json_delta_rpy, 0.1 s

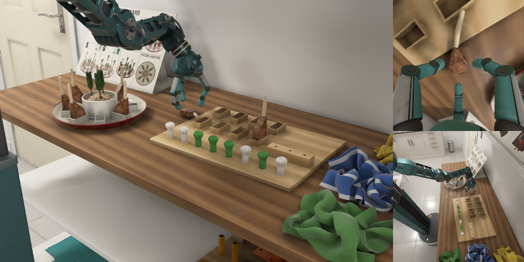R 616 115 910, 2 1 -100, -54 84 0, 65, tips 0 -40 152, 35 20 152, -35 20 152. Base. Camera -402 -833 1415, 68 61 -40, 66 -75 -1

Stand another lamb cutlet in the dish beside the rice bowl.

{"arm": {"position": {"x": 0.0, "y": -0.2, "z": -2.6}}}
